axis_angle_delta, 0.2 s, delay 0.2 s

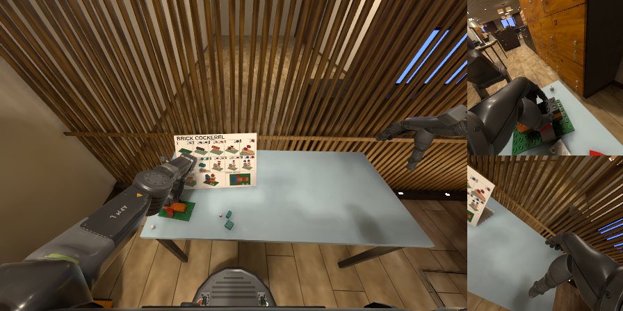R 395 -470 444, 0 0 -100, 100 0 0, 96, tips 15 -12 123, 21 106 124, 4 106 125, -13 107 122, -28 104 102. L 434 319 71, -11 40 -91, 97 -16 -18, 15, tips 15 -26 124, 16 -67 125, 7 -45 63, -10 -43 56, -22 -42 51. Base. Head 0 46. Camera 72 -3 759, 69 0 -72, 0 -100 0

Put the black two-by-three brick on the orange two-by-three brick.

right position: 0.0 0.0 0.0
left position: -0.5 0.5 -0.3; rotation: -0.85 -0.52 -0.01 7.4; gripper: 0.0; thumb: 0.2 -2.1 -0.6; index: 0.3 2.0 -0.6; middle: 0.0 0.0 0.1; ring: 0.0 0.1 0.0; little: 0.0 0.0 0.0
base: 0.0 0.0 0.0
head: -0.1 0.0
